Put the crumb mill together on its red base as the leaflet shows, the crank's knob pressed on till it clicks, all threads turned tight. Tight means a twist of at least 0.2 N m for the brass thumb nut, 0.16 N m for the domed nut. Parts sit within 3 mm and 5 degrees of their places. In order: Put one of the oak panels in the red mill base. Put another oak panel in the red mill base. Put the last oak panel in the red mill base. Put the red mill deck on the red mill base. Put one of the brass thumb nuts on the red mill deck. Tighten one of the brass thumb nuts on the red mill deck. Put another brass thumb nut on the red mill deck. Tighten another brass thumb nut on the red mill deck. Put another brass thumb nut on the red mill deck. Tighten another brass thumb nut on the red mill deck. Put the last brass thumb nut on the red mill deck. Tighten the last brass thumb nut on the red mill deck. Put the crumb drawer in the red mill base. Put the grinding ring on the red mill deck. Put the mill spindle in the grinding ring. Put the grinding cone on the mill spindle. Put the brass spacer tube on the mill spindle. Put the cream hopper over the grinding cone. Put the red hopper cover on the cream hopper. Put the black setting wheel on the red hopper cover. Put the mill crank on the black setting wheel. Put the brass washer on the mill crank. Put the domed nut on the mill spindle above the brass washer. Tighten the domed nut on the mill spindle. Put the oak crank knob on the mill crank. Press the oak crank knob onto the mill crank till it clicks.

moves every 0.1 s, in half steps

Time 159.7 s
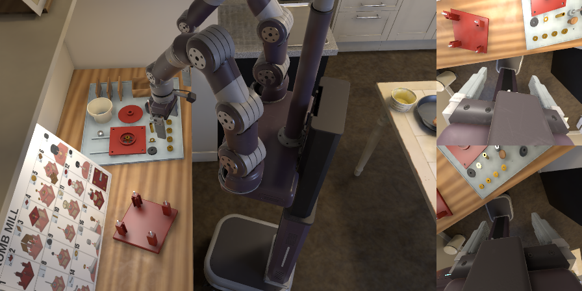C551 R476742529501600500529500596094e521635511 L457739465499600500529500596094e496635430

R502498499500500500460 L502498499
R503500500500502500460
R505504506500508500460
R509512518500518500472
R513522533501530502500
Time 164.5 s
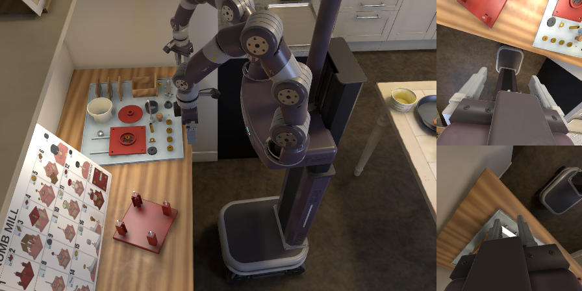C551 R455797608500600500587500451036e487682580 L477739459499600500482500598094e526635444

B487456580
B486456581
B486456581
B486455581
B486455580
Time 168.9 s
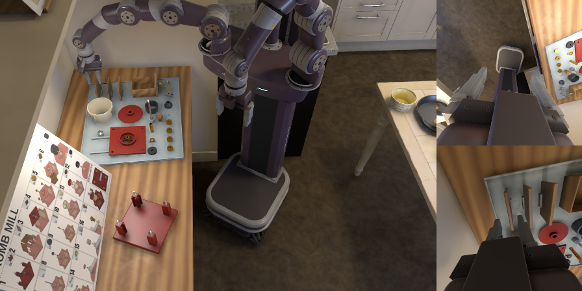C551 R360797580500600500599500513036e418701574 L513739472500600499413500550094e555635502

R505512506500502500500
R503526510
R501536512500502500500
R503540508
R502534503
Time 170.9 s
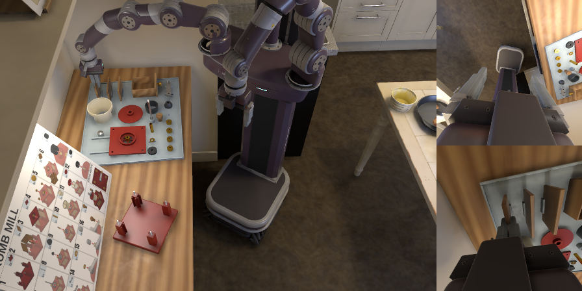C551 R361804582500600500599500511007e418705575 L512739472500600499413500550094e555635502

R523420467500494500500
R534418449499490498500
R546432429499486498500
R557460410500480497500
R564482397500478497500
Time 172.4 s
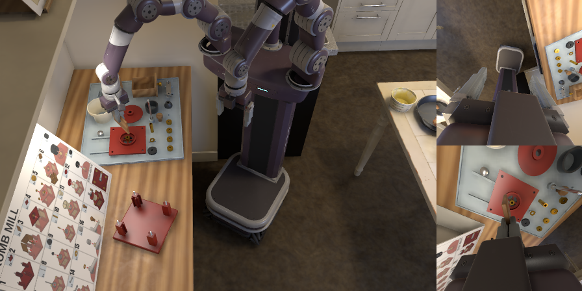C551 R404781507500600501572500570007e441669530 L513739472500600499413500550094e555635502

R561492402497472500500
R552492414497476500500
R543494431499480498500
R532496453499486498500
R521496471498492501500
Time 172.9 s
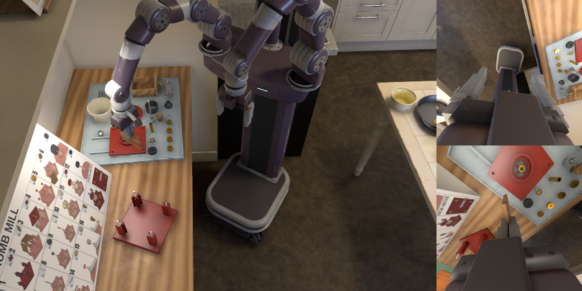C551 R417780486500600500556499583007e449670519 L513739472500600499413500550094e555635503

R509496485
hold
R503498500
hold
hold
B503502505
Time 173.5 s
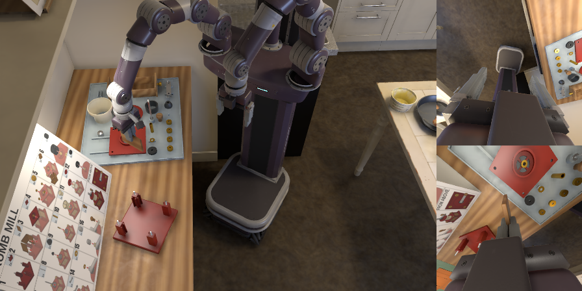C551 R418780484500600500555500584007e450670518 L513739472500600499413500550094e555635503

B512507519
B523515536
B532521549
B536524556
B535523555
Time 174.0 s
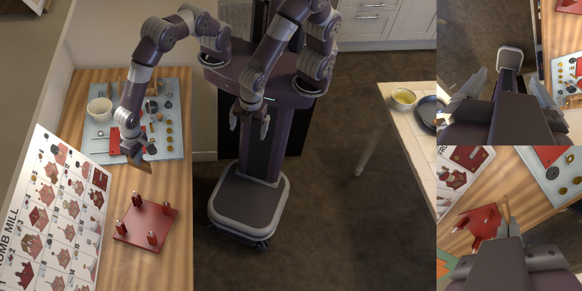C551 R431780450500600500542500591007e458670488 L526740453500600499407500537094e564635489

B529519545
B519512529
hold
hold
hold
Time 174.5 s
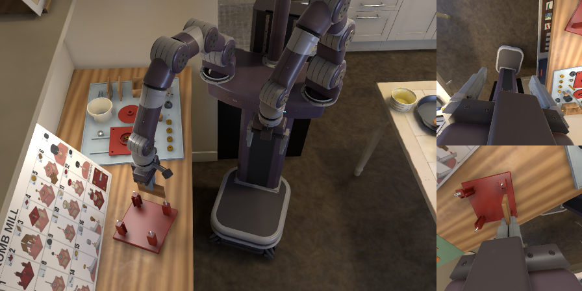C551 R442780431499600500534500594007e465669471 L537739442500600499404500528094e571635482

hold
hold
hold
hold
hold
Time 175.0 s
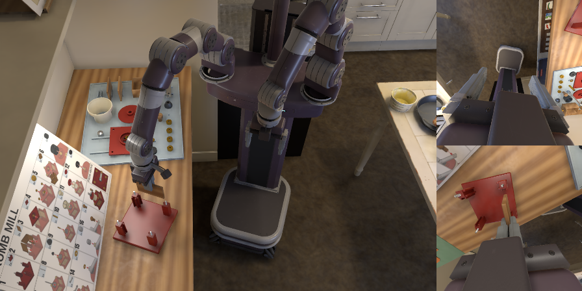C551 R441780430500600500534500594007e465670471 L536740441500600500404500528094e570635481

hold
hold
hold
R502502499
R502504503
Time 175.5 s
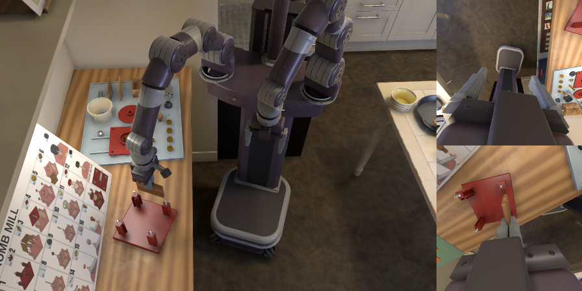C551 R441780430500600500534500594007e465671471 L536739441500600499404500528094e570635481

R502506506
R502506506
R502506506
R501504504
R501502502
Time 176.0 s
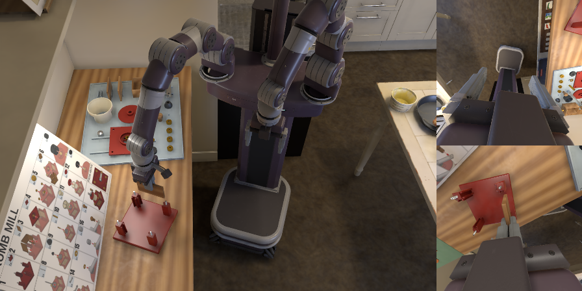C551 R441782431500600500534500594007e464672471 L536739441500600499404500528094e571635481

R501500502
hold
R502498503
hold
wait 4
R500502500
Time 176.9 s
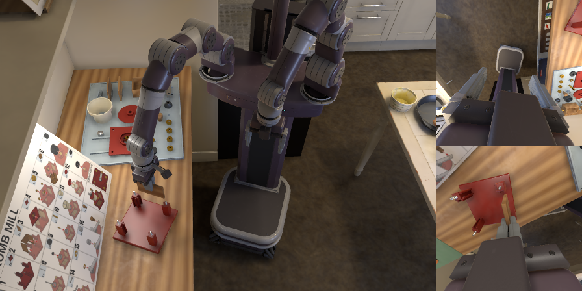C551 R441783431500600500534500594007e464672470 L536739441500600499404500528094e571635481

R499508498
R496516495
R494520492500498500500
R494516495
R496510498
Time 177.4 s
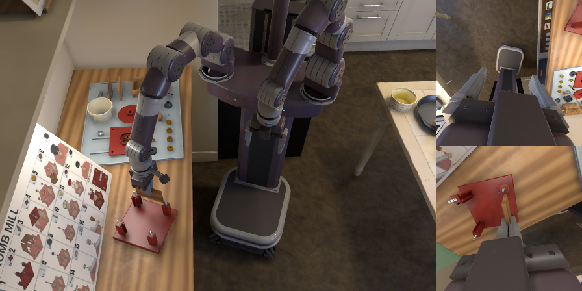C551 R439787430500600500533500594007e463677469 L536739441500600499404500528094e571635481

R500506500
R503504500
R503506500
R501510502
R501512502
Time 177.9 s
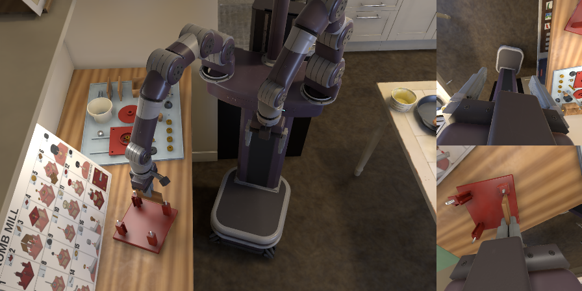C551 R439791430500600500533500594007e462679468 L536739441500600499404500528094e571635481

R501512502
R501508502
R501504502
hold
hold
hold
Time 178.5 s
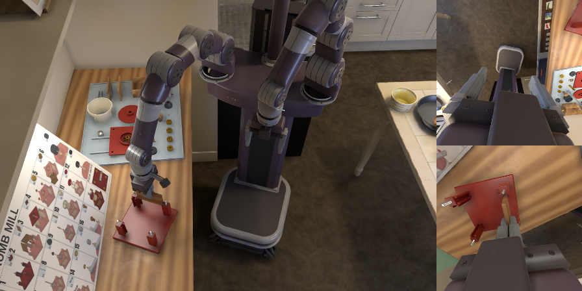C551 R439793429500600500533500594007e462681467 L536739441500600499404500528094e571635481

R501502502
R501510502
R501522502
R501532502
R501538502
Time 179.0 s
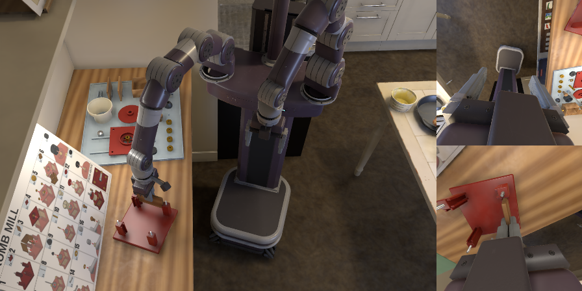C551 R439799429500600500533500594007e461685466 L536739441500600499404500528094e571635481

R501538502
R501534502
R501526502
R501516502
R501508502
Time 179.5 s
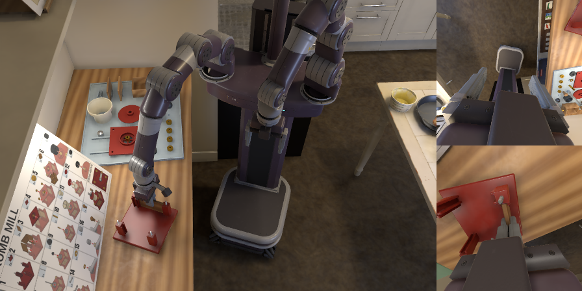C551 R439807430500600500533500595007e460692464 L536739441500600499404500528094e571635481

hold
hold
R501500502500500500500
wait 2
R501500502500500500529
hold
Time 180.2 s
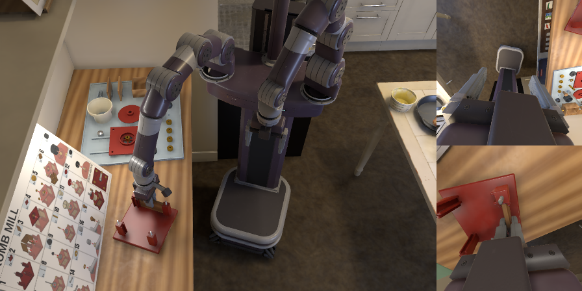C551 R439807430500600500533500595028e460692464 L536739441500600499404500528094e570635481

hold
hold
hold
R504492502
R504484502
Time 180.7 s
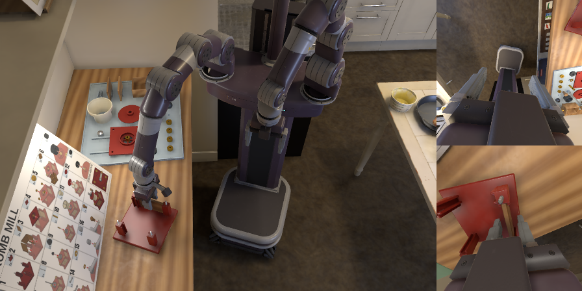C551 R439806430500600500533500594036e460692464 L536739441500600499404500528094e571635481

R501470502
R499454506
R491442525500504500500
R480438546500508500500
R468450573500514500500
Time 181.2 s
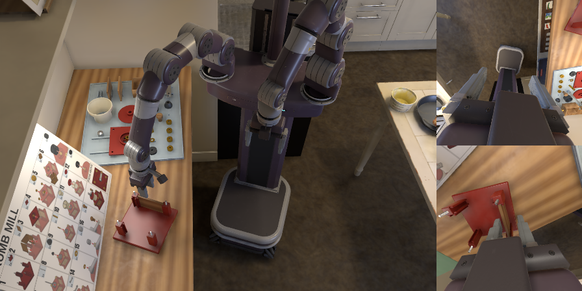C551 R436793436500600499537501593036e459680469 L536739441500600500404500528094e571635481

R457464592500518500500
R450484602502520499500
R445498606502524499500
R444504607503526500500
R444504607503526500500
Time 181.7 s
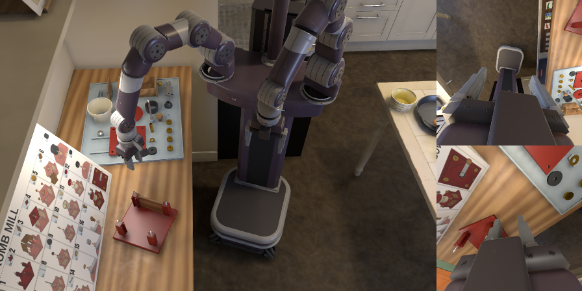C551 R421790464501600499556500583036e449672485 L536739441500600500404500528094e570635481

R445506608503528500500
R444504607501528502500
R445504606501528502500
R445504608503528500500
R445504608503528500500
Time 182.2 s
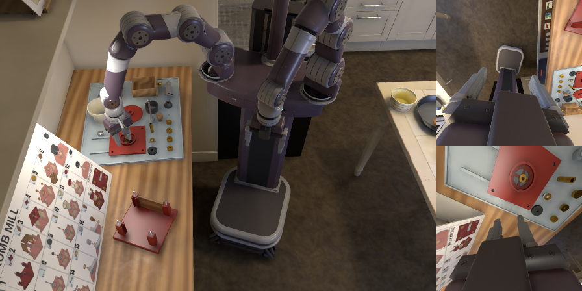C551 R406792493501600499575500566036e438673503 L536739442500600499404500528094e570635481

R447504607501528502500
R448504609502526503500
R449504610502526503500
R452504611501526502500
R453504610503524500500
